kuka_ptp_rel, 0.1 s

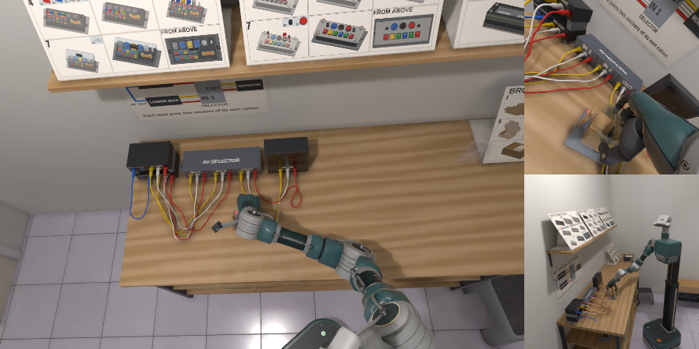R joints 28 19 -35 90 -1 -82 62, 601 -127 79, 2 4 -100, 87 -48 0, 39, tips 16 8 117, 16 81 115, 6 45 63, -11 43 56, -22 42 51. Torso joints 852. Base. Camera 179 -14 1276, 38 -19 -91, -62 -78 -10

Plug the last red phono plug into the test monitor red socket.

PTP_REL {A1 0.01, A2 0.48, A3 0.45, A4 -0.12, A5 0.37, A6 -0.11, A7 -0.33}
GRIP(24.3)
